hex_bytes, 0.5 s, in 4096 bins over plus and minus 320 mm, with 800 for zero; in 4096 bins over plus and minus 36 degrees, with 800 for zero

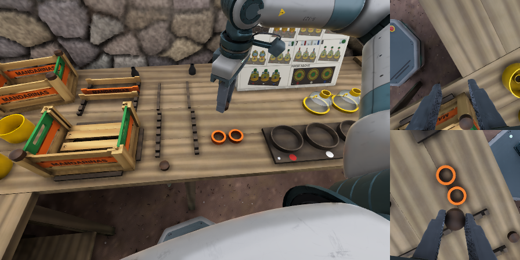R 89 371 365, 0 100 0, -52 0 -86, 32. L -517 342 100, 0 100 0, -96 0 28, 46. Base. Head -18 54. Camera 559, 0 81 58, 100 0 0

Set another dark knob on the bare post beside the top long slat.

80080180080380A7FFD2D8018038028077FE800A4C88E968601800800
